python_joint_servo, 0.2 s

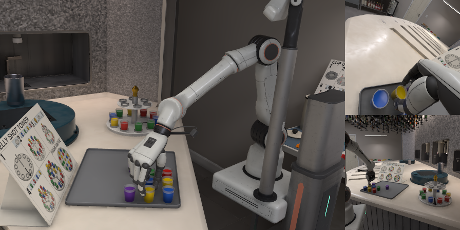R joints -69 7 120 35 32 -74, 174 532 54, 0 0 -100, -17 99 0, 21, tips 22 37 177, 22 98 178, 9 62 105, -14 57 94, -31 56 84. Torso joints 455. Camera -687 1247 719, 69 -64 -33, -66 -74 6
arm.servo_j([-1.196, 0.123, 2.092, 0.617, 0.550, -1.291])
arm.gripper.move(0.021)
arm.move_thumb(0.022, 0.037, 0.177)
arm.move_index(0.022, 0.098, 0.178)
arm.move_middle(0.009, 0.062, 0.105)
arm.move_ring(-0.014, 0.057, 0.094)
arm.move_little(-0.031, 0.056, 0.084)
torso.move(0.455)

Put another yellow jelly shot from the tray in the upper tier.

arm.servo_j([-1.196, 0.124, 2.096, 0.627, 0.543, -1.300])
arm.gripper.move(0.017)
arm.move_thumb(0.021, 0.038, 0.177)
arm.move_index(0.021, 0.092, 0.178)
arm.move_little(-0.030, 0.056, 0.084)
